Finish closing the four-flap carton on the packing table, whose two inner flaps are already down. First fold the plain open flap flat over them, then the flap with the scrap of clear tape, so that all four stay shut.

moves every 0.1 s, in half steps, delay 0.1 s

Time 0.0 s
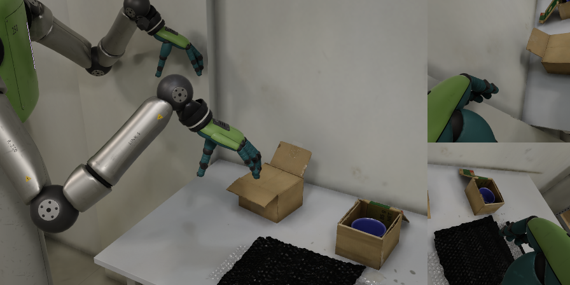C527 R505653524500600500600500507096t515488623i521606624m504606625r487607622l472604602e419652487 L471639642500600500400500492096t515512623i521394624m504394625r487393622l472396602e403644689

hold
Rt507504501i500503499m500501500
Rt537527501i501509496m500509499r500504499
Rt558557487i503525486m500522495r499513495l497504497
Rt549581466i505530479m500538483r497528485l494509493
Rt509586453i504527478m500535479r496530480l490516486
Rt485560464r496521484l491516485
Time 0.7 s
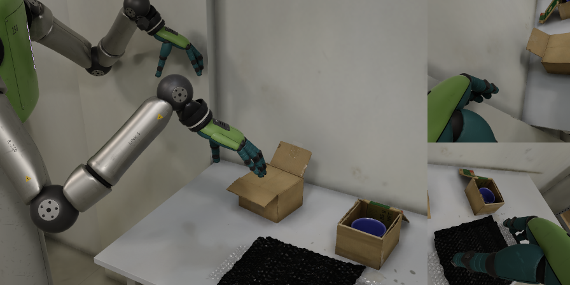C527 R505653524500600500600500507064t579557603i525632609m504639615r485628612l468609600e419652487 L471639642500600500400500492096t515512623i521394624m504394625r487393622l472396602e403644689

Rt481531481m501508492r498510490l494510489
Rt487512493i501505494m501503497r499505495l497505494
Rt493505498l498504495
R496516504501496499500m500501499l499503497 L509512492497496500500
R490540510503488494500l499502497 L521528479490488501500
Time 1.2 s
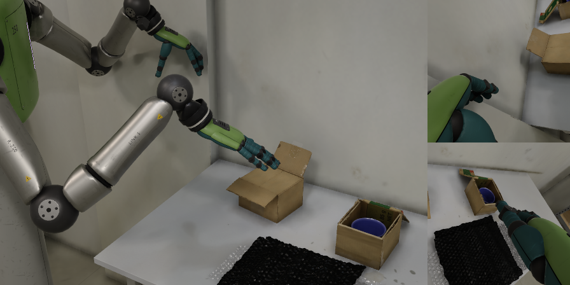C527 R505653524500600500600500507029t558603574i526640601m505653602r482645597l461621588e419652487 L471639642500600500400500492096t515512623i521394624m504394625r487393622l472396602e403644689

R486564514506480492500l500502497 L537546466486482503500
R484580518509476489500l500500499 L548558461483478503500
R484588521509476489500 L552564462482474501500
R483592523509474489500l500499501 L555566465480474503500
R484594524510472487500 L557568466480474503500
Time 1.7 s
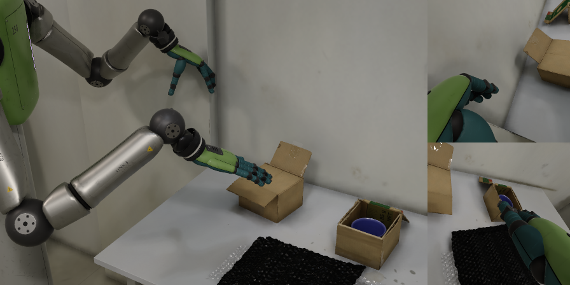C527 R502670528508600506596491525028t556604574i526640601m505653602r482645597l460623585e405659485 L481652634499599486403495475096t515512623i521394624m504394625r487393622l472396602e404651679

R486592523509474486500 L558566471479474501500
R489592523509474486500 L560564475479474501500
R490592524509474489500 L562564478482472501500
R493590527509474489500 L565562480482472501500
R494590531510472487500 L567562482479474501500
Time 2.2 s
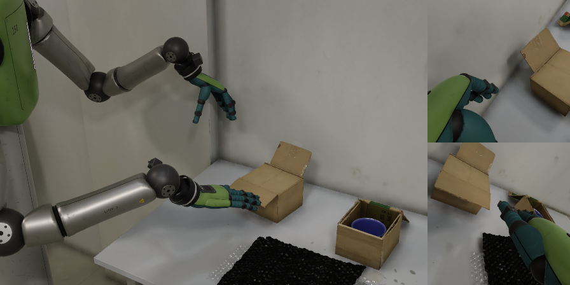C527 R498696535516597517585478548028t556604574i526640601m505653602r482645597l460623585e393662482 L497670625502595468413486454096t515512623i521394624m504394625r487393622l472396602e406657665

R500588534510474487500e513502510 L569558485479474501500
R506584537507474487500e524508527 L574556486482474501500e534486472
R511568542507476487500 L578550488482474501500e548468495
R517550545507480490500 L585544489480472503500e557460486
R514528531504486493500 L579528489482474501500e554464466
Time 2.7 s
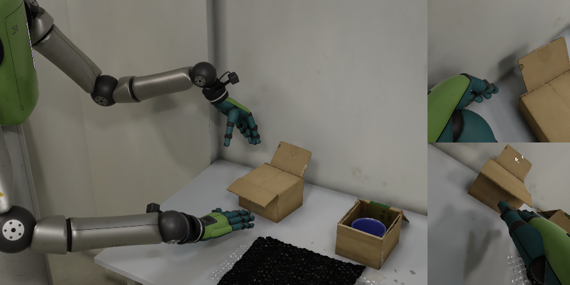C527 R499719545521593529568465565028t556604574i526640601m505653602r482645597l460623585e397663487 L517687620509587452427473438096t515512623i521394624m504394625r487393622l472396602e415655655

R506510514 L571512486486478500500
L547500490490486499500
L521498496
hold
R500500500
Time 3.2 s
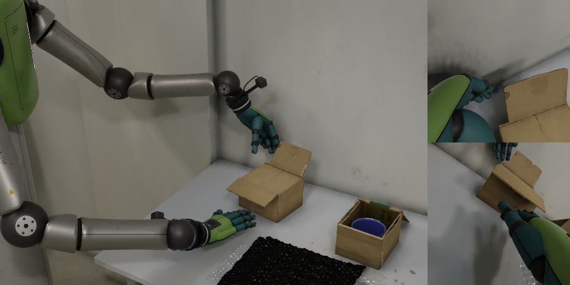C527 R501723550522592532562461568028t556604574i526640601m505653602r482645597l460623585e400664492 L532691617517581444437465431096t515512623i521394624m504394625r487393622l472396602e426647648

hold
R507504513
R515508533
R518506547
R517504548
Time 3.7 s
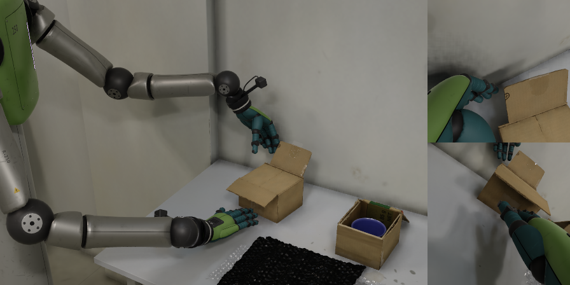C527 R503724556522592532563461568028t556604574i526640601m505653602r482645597l460623585e404665497 L532691617517581444437465430096t515512623i521394624m504394625r487393622l472396602e426648648

R510490533
R497472511
R493456496
R494450494500498500500
R499450499
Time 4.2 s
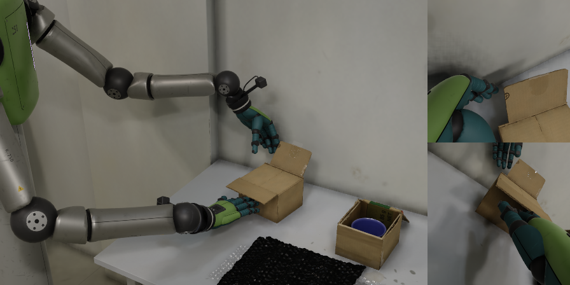C527 R504717560522592532562461568028t556604574i526640601m505653602r482645597l460623585e404664496 L532691617517581444437465431096t515512623i521394624m504394625r487393622l472396602e426648648

R504454504
R508462509
R513468513500498500500
R515476518
R518480521
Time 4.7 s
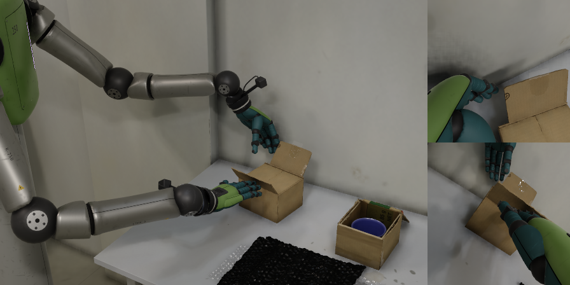C527 R506706562522592532561462569028t556604574i526640601m504653602r482645597l460623585e407662494 L532691617517581444437465430096t515512623i521394624m504394625r487393622l472396602e426648648

R520486523
R523490523499498501500
R523500523
R521504524
R520512523
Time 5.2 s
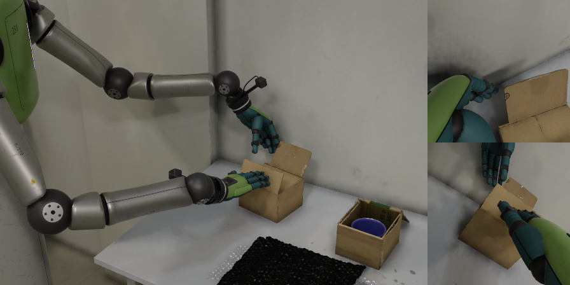C527 R511704568520593532561463570028t556604574i526640601m504653602r482645597l460623585e412661498 L532691617517581444437465430096t515512623i521394624m504394625r487393622l472396602e426647648

R518516521
R517520517500498500500
R513522513
R508522509
R504516507
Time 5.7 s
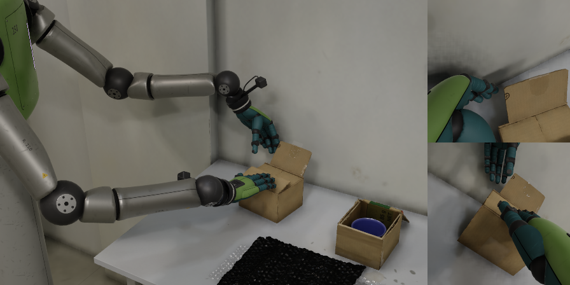C527 R515709573520593532560463570028t556604574i526640601m504653602r482645597l460623585e417660505 L532691617517581444437465430096t515512623i521394624m504394625r487393622l472396602e426647648

R503510503
hold
hold
R499500499i500503496 L503500497
R499486493 L513500487
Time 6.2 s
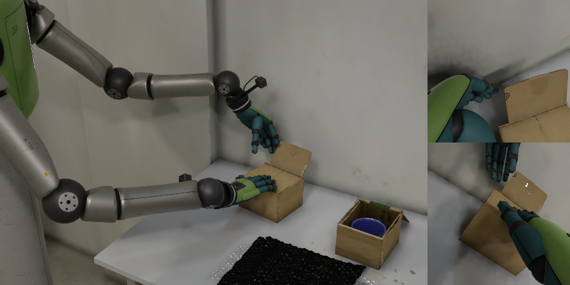C527 R516711574520592532560462570029t556604574i526641600m504653602r482645597l460623585e418660507 L532691617517581444437465431096t515512623i521394624m504394625r487393622l472396602e426648648

R500470480i500503495 L523498477
R500456449 L530492470
R497450424 L533484468
R497460426 L514474466501498501500
R499472439 L492466466503498503500
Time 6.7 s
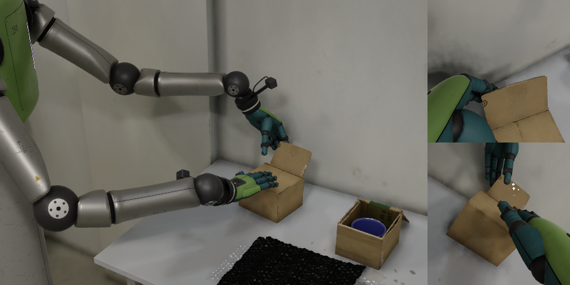C527 R516701561521593532560462570029t556604574i526642599m504653602r482645597l460623585e416659498 L539688610517581444437465431096t515512623i521394624m504394625r487393622l472396602e432642642

R497480449 L476468462506500503500
R497480446 L473472459507500504500
R497480432 L476482459507498507500
R497478424 L479490462507498507500
R499486448 L479500462507500504500e504494493
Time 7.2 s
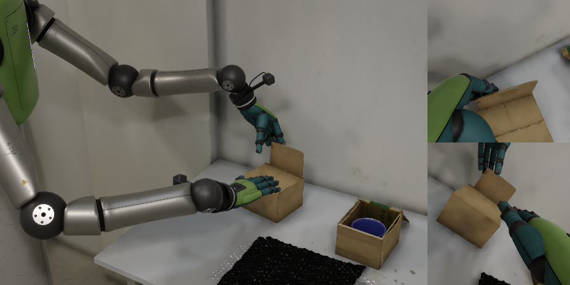C527 R515694544521593532560462570029t556604574i526642599m504653602r482645597l460623585e413656487 L533681599514585449440466428096t515512623i521394624m504394625r487393622l472396602e432642637

L478508463507500504500e507492499
R500502500 L480516466507500507500e507490496
L482522465507500507500e510488493
L486526472507498504500e509488494
L489528477506500506500e510488493
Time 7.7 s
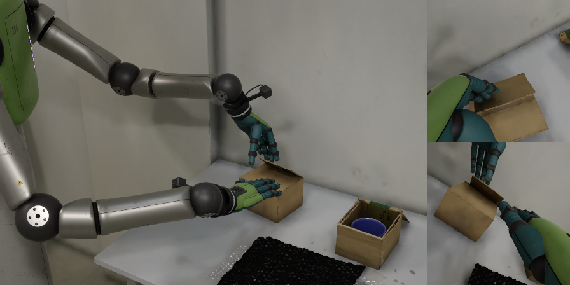C527 R515693540520593532560462570029t556604574i526642599m504653602r482645597l460623585e412654484 L528685590510589455442468425096t515512623i521394624m504394625r487393622l472396602e434639635

L493524484504500504500e509488492
L497518489503500503500e506490494
L499512496
hold
hold
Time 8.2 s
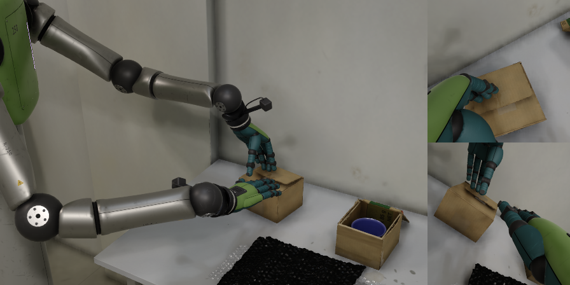C527 R515693540520593532560463570029t556604574i526642599m504653602r482645597l460623585e412654484 L526690586507590457443469424096t515512623i521394624m504394625r487393622l472396602e435637633

hold
L500502500
L500504500e504494504
L500504500e506492509
Le506492509
L497482503
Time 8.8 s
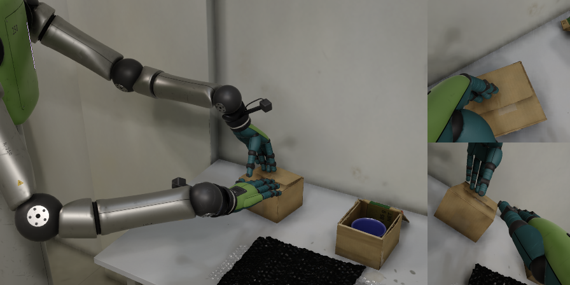C527 R515693540520593532560462570029t556604574i526642599m504653602r482645597l460623585e412654484 L526691587507590457443469424096t515512623i521394624m504394625r487393622l472396602e436636635

L490462507
L476450524
L462446538
L455446548
L450450549
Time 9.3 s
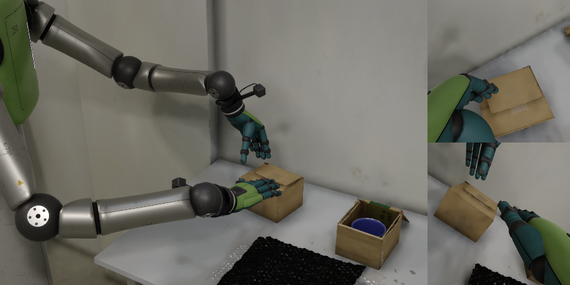C527 R515693540520593532560462570029t556604574i526642599m504653602r482645597l460623585e412654484 L522680591508590457443469424096t515512623i521394624m504394625r487393622l472396602e435637643

L453462546
L460472542e483506554
L476486527
L491496508
hold
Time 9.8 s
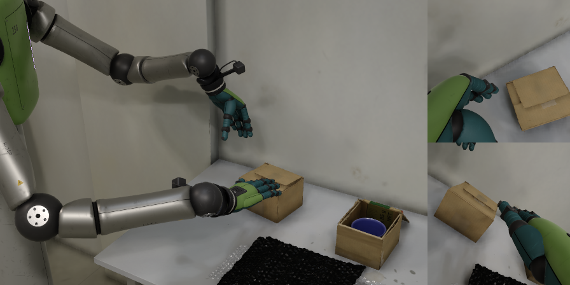C527 R515693540520593532560462570029t556604574i526642599m504653602r482645597l460623585e412654484 L510671603508590457443469424096t515512623i521394624m504394625r487393622l472396602e429640658

hold
hold
hold
hold
hold
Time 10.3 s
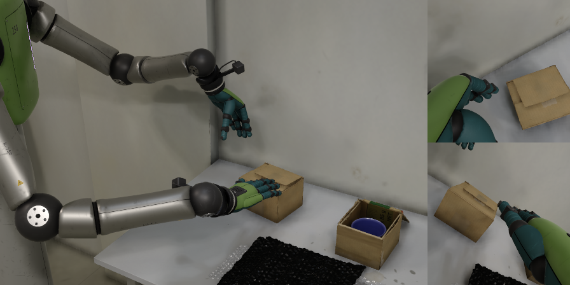C527 R515693540520593532560462570029t556604574i526642599m504653602r482645597l460623585e412654484 L510671602508590457443469424096t515512623i521394624m504394625r487393622l472396602e429640658

hold
hold
hold
hold
hold
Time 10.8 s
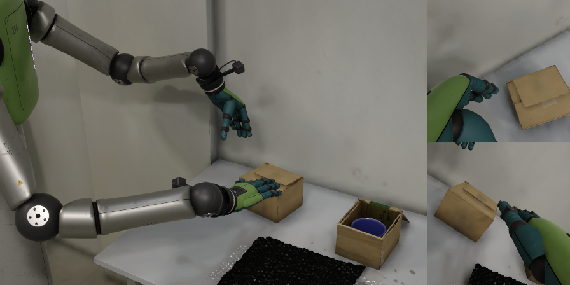C527 R515693540520593532560462570029t556604574i526642599m504653602r482645597l460623585e412654484 L510671602507590457443469424096t515512623i521394624m504394625r487393622l472396602e429640658

done
